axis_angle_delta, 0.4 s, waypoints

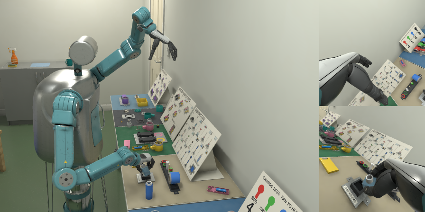R 383 -100 81, 4 39 -92, 81 53 25, 28, tips 15 25 124, 20 68 126, 4 68 125. L 465 7 636, 0 0 -100, -100 0 0, 96, tips 15 12 123, 21 -106 124, 4 -106 125. Base. Camera 440 -1494 920, 1 94 -34, 100 0 2

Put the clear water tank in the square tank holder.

right position: 0.3 1.3 0.7; rotation: 0.41 0.68 -0.61 18.1; gripper: 1.4; thumb: 0.2 2.2 -0.7; index: 0.0 -1.6 -0.4; middle: 0.1 -0.8 -0.2
left position: 0.0 0.0 0.0
